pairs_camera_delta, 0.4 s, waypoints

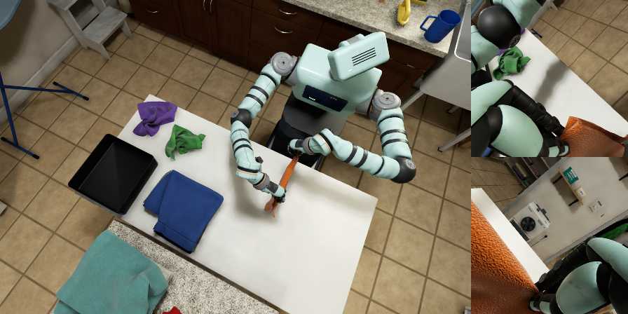R 164 159 1023, 18 55 81, 86 31 -40, 2, tips 13 27 105, 18 41 105, 4 41 107. L 250 -19 1094, 14 43 89, 88 35 -31, 2, tips 12 -26 105, 18 -40 105, 3 -41 106. Base. Camera 2014, 1 -37 -93

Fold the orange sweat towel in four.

R: position x=+0 y=+0 z=+0 grip=-2 thumb thumb_x=+6 thumb_y=+40 thumb_z=-24 index index_x=-4 index_y=-26 index_z=-17 middle middle_x=+1 middle_y=-16 middle_z=-10 | L: position x=+0 y=+0 z=+0 rotation rx=+0.0 ry=+0.0 rz=-0.1 grip=-1 thumb thumb_x=+7 thumb_y=-41 thumb_z=-23 index index_x=-4 index_y=+25 index_z=-17 middle middle_x=+2 middle_y=+15 middle_z=-9 | base forward=+0 left=+0 turn_left=+0.0
